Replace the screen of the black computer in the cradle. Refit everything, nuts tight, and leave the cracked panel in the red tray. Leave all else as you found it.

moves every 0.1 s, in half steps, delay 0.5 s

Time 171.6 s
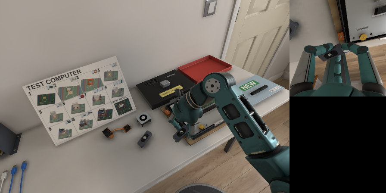C543 R526623329500600500595500469026t500477652i517510651m481511652e568588268

R485568493
R500556500
R502534500
Rt500526486i472485481
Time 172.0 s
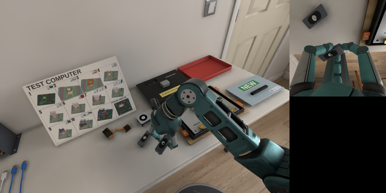C543 R507622319499600499599500489026t500477652i517510651m482511652e567589274

R500504500
Ri472485481
Ri472485481
Rt500520490i478488487m525486485
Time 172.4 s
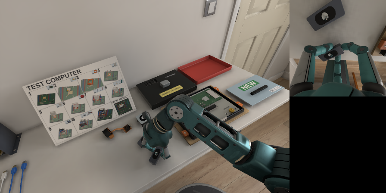C543 R499635316499600499600501498026t500477652i517510651m482511652e567589274

Rt500507497i492496496m509495496
R500500500t500499500i501500500m499500500
Rt500499500
R500500502t500499500i501501500m499501500
Rt500499500i501501500m499501500
R500500500t500495500i506503500m495503500
Rt500494500i506504501m494503500
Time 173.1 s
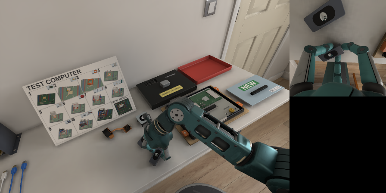C543 R499636316498600499600502497028t500476652i518510651m481511652e568589274

Rt500496500
R500498500t500499500m498501500
R500490500i502501500e500492500
R500478500e500478500
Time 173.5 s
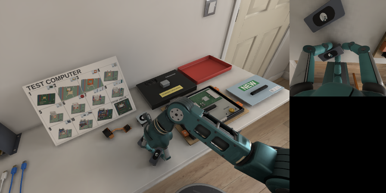C543 R499636316499600499600501497032t500474652i519511651m479512652e568589274

R500464500e500464500
R500450500e500458502
R500446500e498456502
R500450500e498456502
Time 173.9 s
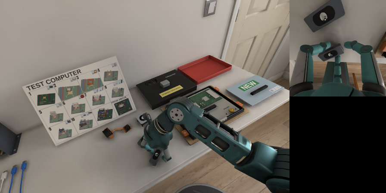C543 R499636316499600499600501497044t500469652i525514652m474515652e568589274

R500458500e500456500
R500458500e500456500
R500458500e500456500
R500458500e500456500
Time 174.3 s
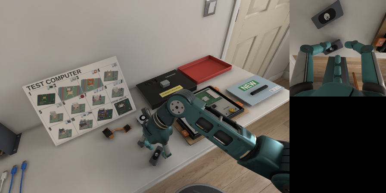C543 R499627316499600499600501497045t500469652i526515652m474515652e568583274

R500458500e500456500
R500464500e500456498
R500476500e502464498
hold
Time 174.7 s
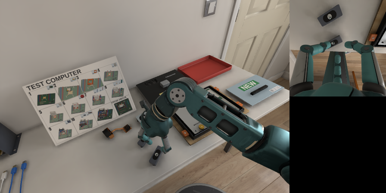C543 R499618316499600499600501497045t500469652i526515652m474515652e568573274

hold
hold
hold
hold
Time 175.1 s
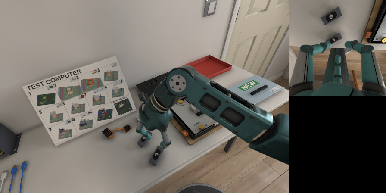C543 R499610316499600499600501497045t500469652i526515652m474515652e568564274

R511502506500506500500t500504500i497498500m504498500
R522506511500516500500t500509500i492495500m509495500
R537512516500526500500t500511500i490494500m510494500
R547514520500532500500t500511500i490494500m511494500
R550516525500536498500t500511500i490494500m510494500
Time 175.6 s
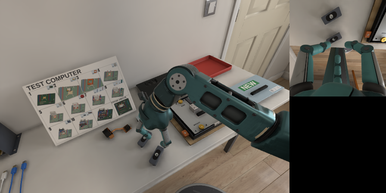C543 R499609316499600499600501497045t500469652i526515652m474515652e568562274

R550516525500538498500t500504498i494497497m507496497
R552516526500538498500t500516492i479488487m521488486
R552516526502538498500t500503500i497499500m502499500
R552516524502538498500t500508497i490494495m510494494
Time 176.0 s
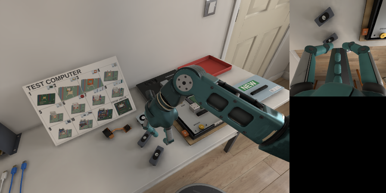C543 R505611318498600499599501484026t500479652i518511652m482510653e570562272

R550516523500536500500t500502499i495497498m506497498
R550516523500536500500t500496502i504502502m496502502
R550516525500536498500t500499501i501500501m499500501
R550516525500536498500t500498502i502501502m497502502
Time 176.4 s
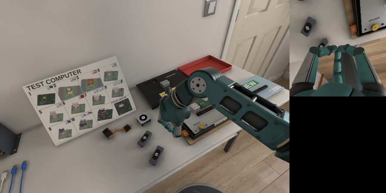C543 R515614324499600499591501458000t500491649i506504648m494503648e573561266

R552516526500538498500t500504499i495497498m505497498
R552516526500538498500t500515492i481489487m519489487
R550516525500536498500t500503499i496498498m504498498
R550516525500536498500t500497502i503502502m497502502
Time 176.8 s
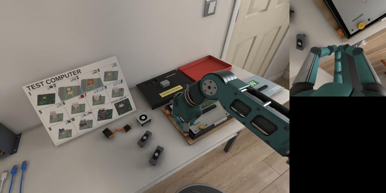C543 R526618329499600499576501435003t500489651i508505651m492504651e573560261

R546518522500534498500i504502502m496502502
R533526516502524498500
R519534508502514498500i501501501
R507524504
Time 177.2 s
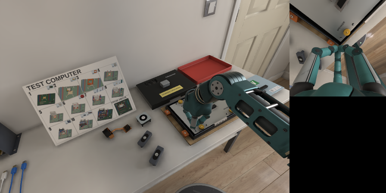C543 R537621334499600499556500417000t500492650i506503650m494503650e571559258

hold
R500500500
hold
R500502500
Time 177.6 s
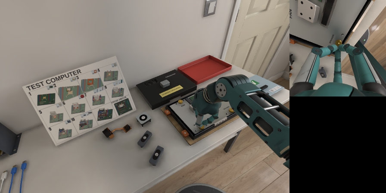C543 R545626338500600500537500407005t500489653i509505652m491505652e568560258

R500512500
R500522500498496500500
R500518500498470500500
R500512500498442500500
R500512500500422500500m500500501
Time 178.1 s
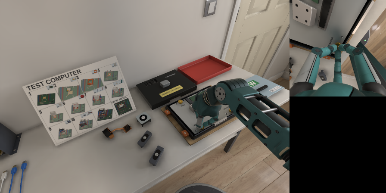C543 R546628339500600500536500407006t500489653i510506653m490506652e568560259

R500512502500410500500i500500501m500500501
R500512502500400502500
R498512502500394502500
R498512502500392502500
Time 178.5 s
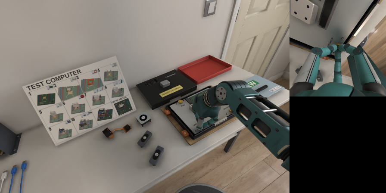C543 R546630338500600500548500412006t500489653i509505652m490506652e567560260

R498512502498392502500
R498512502498392500500m500500502
R498512502498390500500
R498508502498400502500i501500502
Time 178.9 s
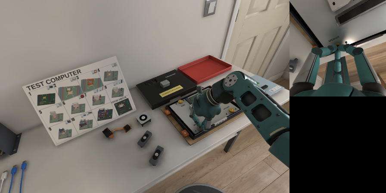C543 R546630338501600500592500460005t500489653i509505652m491505652e564561265

R498498502498438502500
R498490502498486502500
R498490502500542500500
R500494498500584500500i500500499m500500499
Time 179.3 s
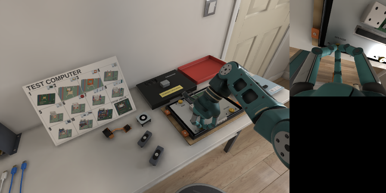C543 R546630338501600501594499535005t500489653i509505652m491505652e563562278

R501498496500604500500
R500498498502606500500
R500500498502608500500
R500500500500608500500
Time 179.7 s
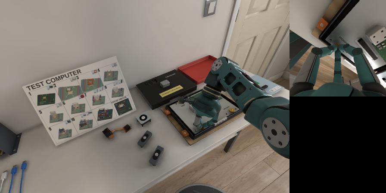C543 R546629339500600500578500562006t500489653i510506654m491505654e563562285

R500500500500606500500
R500500500502602500500
R500500498502594498500
R498500498502586498500
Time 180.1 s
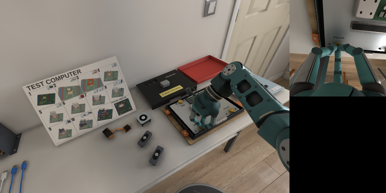C543 R546628339500600500600500493005t500489653i510506653m491505653e563562274

R498504502502566500500
R498516502502534502500
R500522502500496500500
R500514500500458500500
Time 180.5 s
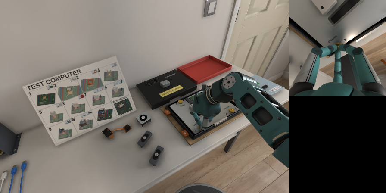C543 R546628339500600499568499427005t500489653i510506653m491505653e564561262

R500512500498434500500
R500512500498416500500
R500512500500402500500
R500512500500394502500
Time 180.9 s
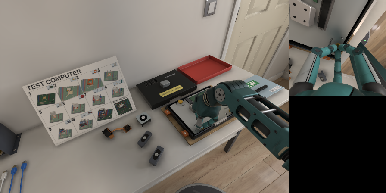C543 R546630339500600500537500407005t500489653i509505652m491505652e568560259

R500512502500390502500i500500501
R500512502498390502500
R500512502498390502500m499501501
R500512502498390502500
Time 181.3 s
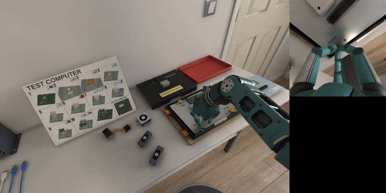C543 R546630338501600500576499435005t500489653i509505652m491505652e565561262

R498512500498390502500
R498510500498418502500m499501502
R498510500498458502500i502501502
hold
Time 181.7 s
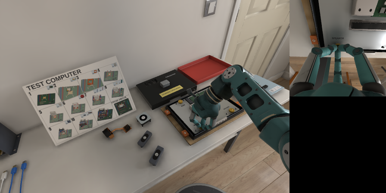C543 R546630338501600501600499497005t500489653i509505652m491505652e563562273

Rm498501502
hold
R498504500i503502502
R498494500
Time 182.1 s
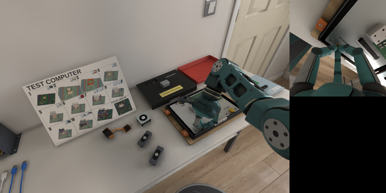C543 R546630339501600501576499565004t500489653i508505652m491505652e563562285

R498490500500526502500
R500490500500568502500i501501501
R500496498500596500500i499499499m500500499
R500498498502606500500m501500499
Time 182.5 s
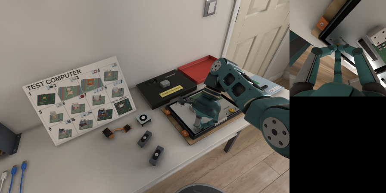C543 R546630339501600500575499567004t500489653i508505652m491505652e563562285

R498500498502606500500
R498500500502606500500
R500500500500606500500
R500500500500606500500
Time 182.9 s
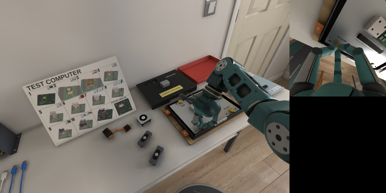C543 R546628339500600500592500540007t500489653i511506654m490506654e563562282

R500500500502600500500
R500500500502590500500
R500502500502578500500
R498510502502550500500
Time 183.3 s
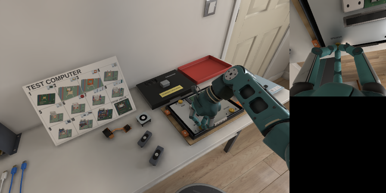C543 R546628339501600500594499465006t500489653i510506653m490506653e563562269

R498520500502518500500
R500518500500476500500
R500514498498444500500
R500512500498424500500
